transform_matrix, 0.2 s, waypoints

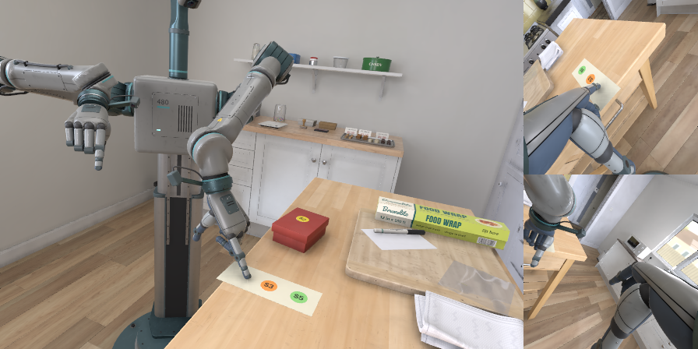R 499 -120 164, 26 5 -96, 95 16 26, 67, tips 7 -18 118, 21 92 122, 6 37 87, -9 32 78, -18 32 70. L 593 132 8, -20 -20 -96, -68 -68 28, 87, tips 15 12 122, 27 -142 91, 6 -39 89, -9 -32 78, -18 -32 70. Camera 1192 103 382, -94 17 -30, 15 98 10
right matrix: -0.169 0.951 0.259 0.499 0.986 0.162 0.047 -0.120 0.003 0.263 -0.965 0.164; gripper: 0.067; thumb: 0.007 -0.018 0.118; index: 0.021 0.092 0.122; middle: 0.006 0.037 0.087; ring: -0.009 0.032 0.078; little: -0.018 0.032 0.070
left matrix: 0.706 -0.680 -0.199 0.593 -0.708 -0.677 -0.201 0.132 0.002 0.283 -0.959 0.008; gripper: 0.087; thumb: 0.015 0.012 0.122; index: 0.027 -0.142 0.091; middle: 0.006 -0.039 0.089; ring: -0.009 -0.032 0.078; little: -0.018 -0.032 0.070

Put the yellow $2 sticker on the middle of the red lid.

right matrix: -0.169 0.951 0.258 0.500 0.986 0.162 0.047 -0.120 0.003 0.263 -0.965 0.164; index: 0.021 0.093 0.122; middle: 0.006 0.037 0.086; ring: -0.009 0.032 0.077
left matrix: 0.705 -0.679 -0.203 0.598 -0.709 -0.675 -0.204 0.143 0.002 0.288 -0.958 0.007; gripper: 0.088; index: 0.026 -0.143 0.088
